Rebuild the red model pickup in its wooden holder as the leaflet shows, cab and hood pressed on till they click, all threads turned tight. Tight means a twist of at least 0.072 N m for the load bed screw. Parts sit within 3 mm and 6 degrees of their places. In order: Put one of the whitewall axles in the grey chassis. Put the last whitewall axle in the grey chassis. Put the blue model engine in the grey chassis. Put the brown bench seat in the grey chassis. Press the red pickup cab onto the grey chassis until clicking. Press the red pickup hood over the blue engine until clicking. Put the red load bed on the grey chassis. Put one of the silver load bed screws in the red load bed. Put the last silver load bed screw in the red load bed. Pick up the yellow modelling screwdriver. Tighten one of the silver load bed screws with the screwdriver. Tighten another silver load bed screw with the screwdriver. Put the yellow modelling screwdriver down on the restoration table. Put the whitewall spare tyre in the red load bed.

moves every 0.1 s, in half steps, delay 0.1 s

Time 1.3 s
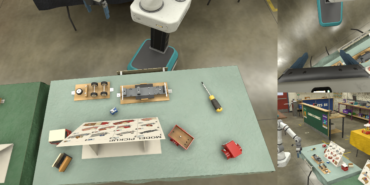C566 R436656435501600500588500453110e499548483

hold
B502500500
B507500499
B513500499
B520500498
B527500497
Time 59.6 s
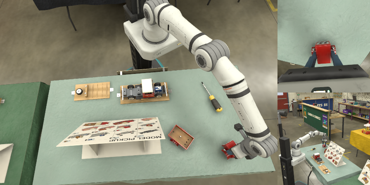C566 R605716264500600500589500545048e561628341

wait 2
R498472501
R497440503500502500500
R493408508500504500500
R486394513500508500500
R477390521500516500500
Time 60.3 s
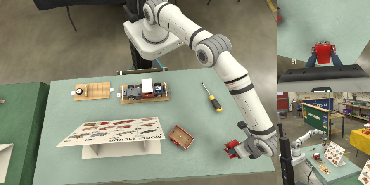C566 R604706264500600500590500544048e560620343

R465392533500522500500
R448400550500532500500
R433412565501542502500
R417432579503554501500
R407450590502562499500
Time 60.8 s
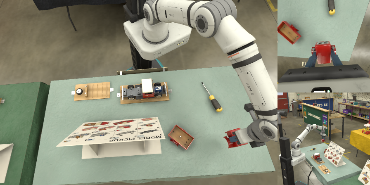C566 R593679275500600499598500520048e552591354

R398472596502566499500
R394486600500566500500
R394496602503568501500
R396498601503568501500
R395500599503568501500
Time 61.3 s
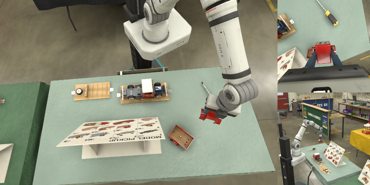C566 R570672297500600499595499469048e536565374

R394500600500568500500
R394500600500570500500
R394502600503570501500
R395508599503568501500
R400516595501566502500
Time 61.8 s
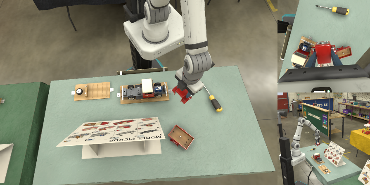C566 R539672326500600500553500415048e522552395

R413536580500556500500
R432558563500544500500
R453578541501530502500
R471586524501518502500
R487578510
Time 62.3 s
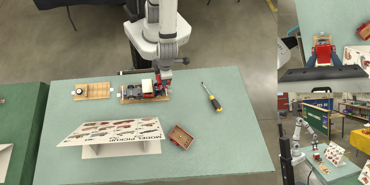C566 R519684346500600500510500401048e516550402

R495562504500504500500
R499534503
hold
R500500500
hold
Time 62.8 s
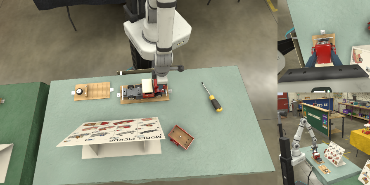C566 R518697347500600500506500400048e516554389

hold
R499510498500498500500
R499522498500496500500
R499530498
R500532500
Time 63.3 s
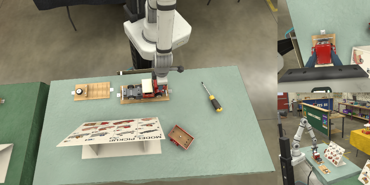C566 R517699347500600500507500400048e516556386

R498526501
R500522500
R500518500
R500516500
R500508500
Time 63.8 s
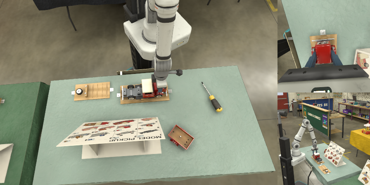C566 R517706347500600500508500400048e516560378

R500502500
hold
hold
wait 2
R500504500
R500508500
